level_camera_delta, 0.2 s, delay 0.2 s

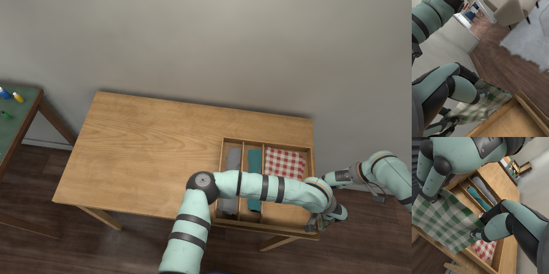R 424 835 260, 7 100 -1, -99 7 13, 0, tips 12 30 105, 19 41 105, 5 42 106. L 411 834 162, 8 100 -1, -99 8 13, 0, tips 16 -37 103, 17 -49 106, 4 -45 105. Base. Camera 985, 3 88 47, 100 -3 0

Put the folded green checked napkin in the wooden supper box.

R461523506499500493500t504533483i496479488m499489494 L461523505499501493500t500477488i499520490m500509495 B500500500
